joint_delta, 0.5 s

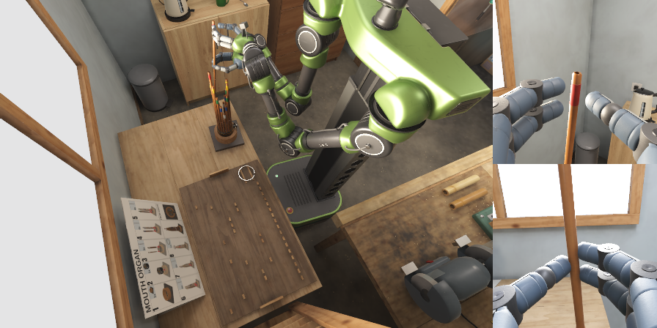R joints 60 -6 133 100 -101 33, 446 -387 1121, 99 10 8, 9 -99 6, 4, tips 0 -11 145, 12 9 146, -12 9 147. L joints -55 33 117 41 -63 65, 420 -359 1307, 63 -77 9, -77 -63 -4, 18, tips 0 18 146, 12 -17 146, -12 -17 147. Torso joints 567. Base. Camera 559 502 1911, -12 -43 -90, -96 28 0

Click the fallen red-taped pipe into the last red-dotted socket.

R500500500500500500496t500513495i500489495m500489496 L501517468506511489501t500500499i500500500m500500499 B500500500
